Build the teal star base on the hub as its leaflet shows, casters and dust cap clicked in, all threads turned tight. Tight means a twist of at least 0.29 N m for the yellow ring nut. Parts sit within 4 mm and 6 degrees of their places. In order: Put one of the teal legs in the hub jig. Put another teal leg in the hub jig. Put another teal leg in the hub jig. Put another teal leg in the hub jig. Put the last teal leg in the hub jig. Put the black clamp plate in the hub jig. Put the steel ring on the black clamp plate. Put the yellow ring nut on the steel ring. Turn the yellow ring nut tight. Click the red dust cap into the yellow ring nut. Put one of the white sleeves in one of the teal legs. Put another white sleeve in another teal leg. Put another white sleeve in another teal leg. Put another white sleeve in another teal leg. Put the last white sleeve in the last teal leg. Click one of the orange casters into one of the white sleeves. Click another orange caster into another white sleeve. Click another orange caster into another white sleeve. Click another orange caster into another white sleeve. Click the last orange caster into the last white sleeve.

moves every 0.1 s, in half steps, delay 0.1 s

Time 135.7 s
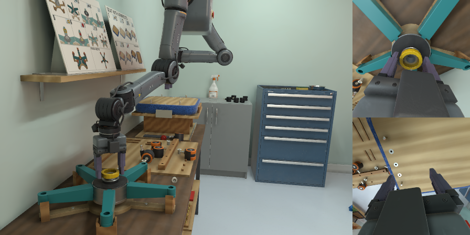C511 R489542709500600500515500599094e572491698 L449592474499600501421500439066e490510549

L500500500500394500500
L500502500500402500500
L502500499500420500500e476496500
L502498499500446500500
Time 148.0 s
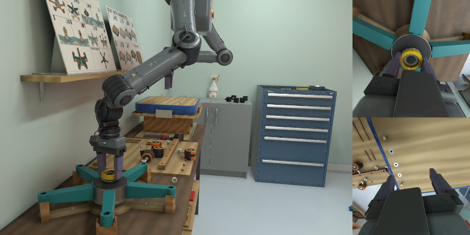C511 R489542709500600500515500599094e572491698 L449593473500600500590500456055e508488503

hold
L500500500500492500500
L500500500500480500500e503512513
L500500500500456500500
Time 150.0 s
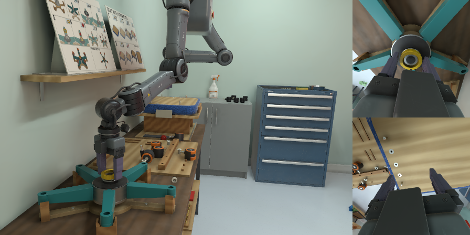C511 R489542709500600500515500599094e572491698 L449592473500600501413499548065e498509542

L499500498499390498500
L500500500499390498500
L502500499500390500500
L502500499500394500500
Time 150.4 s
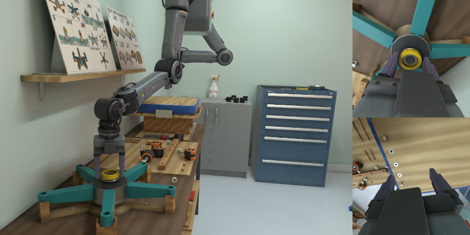C511 R489542709500600500515500599094e572491698 L449593473500600500406500466065e492510548

L500500497499402498500
L500500500499420498500
L500500500500446500500
L500500500500472500493
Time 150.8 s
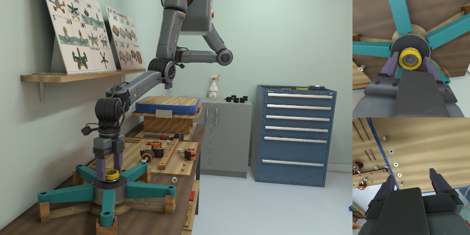C511 R489542709500600500515500599094e572491698 L449593473500600500454500411065e485509550

L502500499499490498500
hold
L500500500
hold
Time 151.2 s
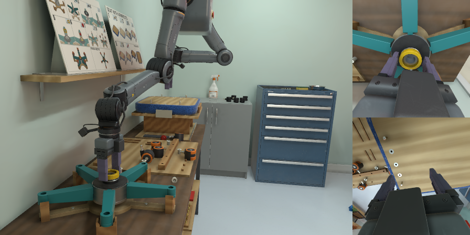C511 R489542709500600500515500599094e572491698 L449593473500600500466500406065e484509550

L500500500500500500493
hold
L500498497500500500493
hold
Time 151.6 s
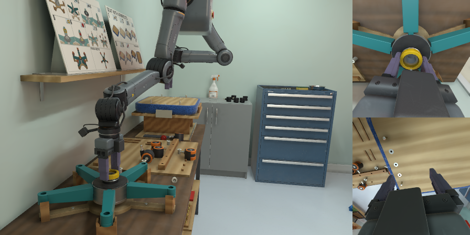C511 R489542709500600500515500599094e572491698 L449593474500600500466500406055e484509550

L500498497498500501493
L500500497498506501500
L500500497500518500500
L500500497500542500500
L500500497500568500500
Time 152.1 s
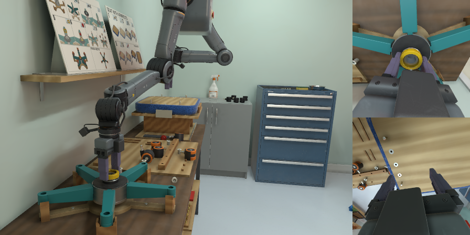C511 R489542709500600500515500599094e572491698 L449593474500600500460500408055e485509550

L499500496500588500500
L499500496500602500500
L499500496500608500500
L499500496497608500500
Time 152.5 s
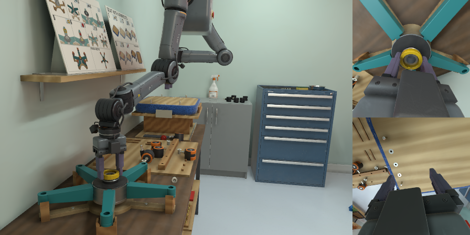C511 R489542709500600500515500599094e572491698 L449593474500600501414500449054e490510549

L499500496497610500500
L497500497500610500500
L497500497500608500500
L497500497498608501500e529492460
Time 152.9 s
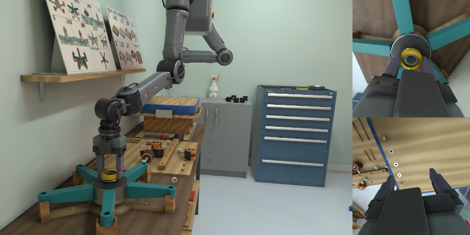C511 R490542709500600500515500599094e572491698 L449593474500600501404500529054e496510545

L497500497498610501500
L497500497498610501500
L497500497498610501500
L499500498500610500500
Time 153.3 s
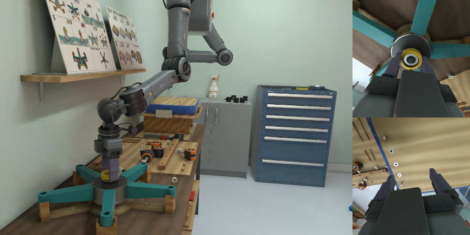C511 R490542709500600500515500599094e572491698 L450593474500600501456500590054e501508536

L499500498500610500500
L499500498498610501500
L499500498498608501500
L499500498500608500500e511470448
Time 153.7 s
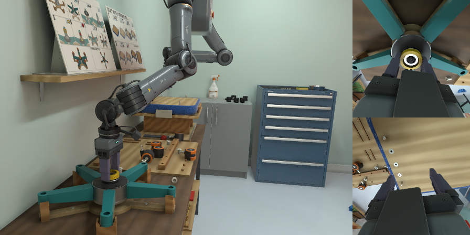C511 R489542709500600500515500599094e572491698 L450593473500600500536500593054e506503524

L499500498500610500500
L499500498498610501500
L499500498500610500500
L500500500500608500500e502468459
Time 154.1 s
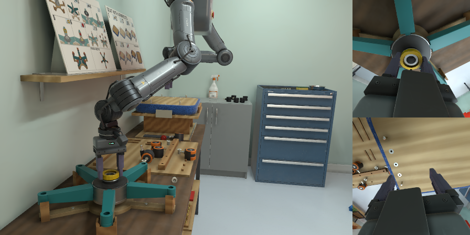C511 R489542709500600500515500599094e572491698 L449593473500600500593500537054e508495512

L500500500498604501500
L500500500500598500500
L500500500500578500500
L500500500498552501500
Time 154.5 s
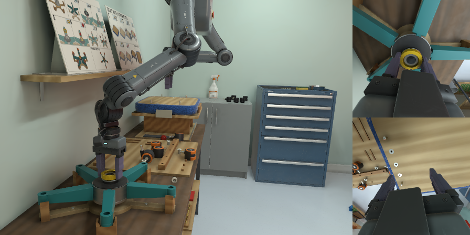C511 R489542709500600500515500599094e572491698 L449593473500600500592500460054e508488504

L500500500500528500500
L500500500500510500500
hold
hold
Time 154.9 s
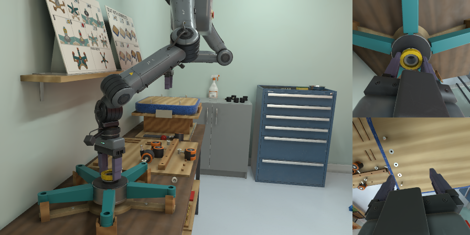C511 R489542709500600500515500599094e572491698 L449593473500600500579500439054e508485501

L500500500500500500511
hold
hold
hold
hold
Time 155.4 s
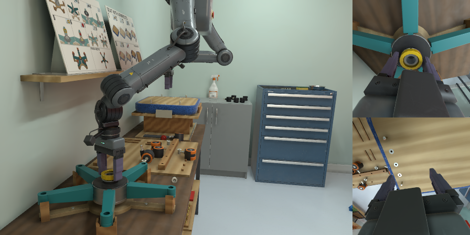C511 R489542709500600500515500599094e572491698 L449593473500600500579500438065e507485501

hold
L500500500500494500500
L500500500500482500500
L500500500500460500500e506518519
L500500500500434500500
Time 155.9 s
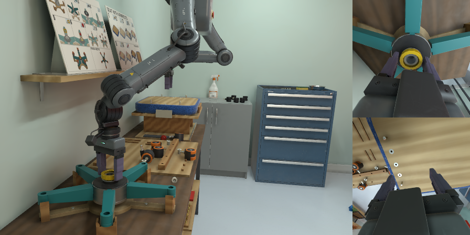C511 R489542709500600500515500599094e572491698 L449593473500600500585500447065e508486501

L501500502500412500500
L500500500500400500500
L500500500500396500500e502536546
L500500500500394500500
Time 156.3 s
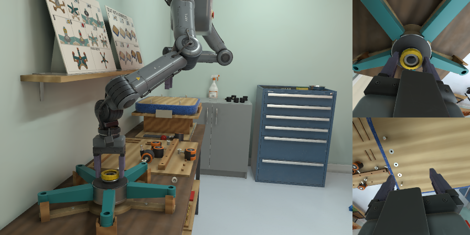C511 R489542709500600500515500599094e572491698 L449593473500600500599500513065e509492508

L501500502500394500500
L499500498499394498500e492532552
L499500498499392498500
L500502503500394500500
